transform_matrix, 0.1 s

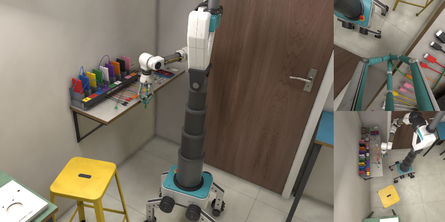R 371 -164 812, 2 0 -100, 98 -19 2, 0, tips 0 -4 201, 5 3 201, -6 5 201. Base. Camera -278 1327 1737, 27 -81 -52, -94 -34 4
matrix: 0.187 0.982 0.022 0.371 0.982 -0.187 -0.004 -0.164 0.000 0.022 -1.000 0.812; gripper: 0.000; thumb: 0.000 -0.004 0.201; index: 0.005 0.003 0.201; middle: -0.006 0.005 0.201
base: 0.000 0.000 0.000

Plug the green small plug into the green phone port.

matrix: 0.088 0.984 0.152 0.371 0.996 -0.083 -0.038 -0.163 -0.025 0.155 -0.988 0.856; gripper: 0.037; thumb: 0.000 0.022 0.189; index: -0.024 -0.014 0.185; middle: 0.024 -0.014 0.185
